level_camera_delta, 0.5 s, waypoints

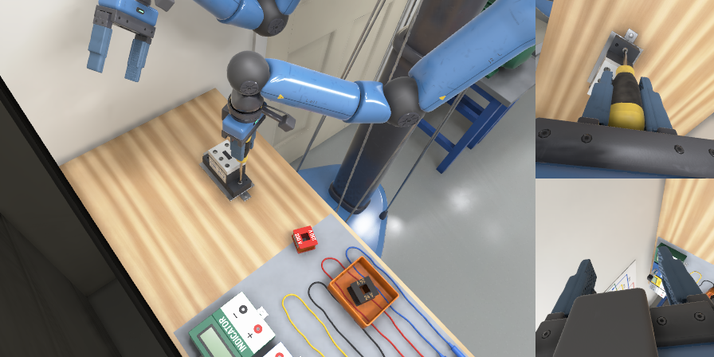R -223 533 547, -23 66 -71, 48 71 51, 76. L 12 729 531, 0 100 0, -51 0 -86, 30. Base. Camera 911, 8 85 53, 100 -9 0

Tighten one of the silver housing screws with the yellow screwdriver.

R499501500 L502503499499627500471 B500500500
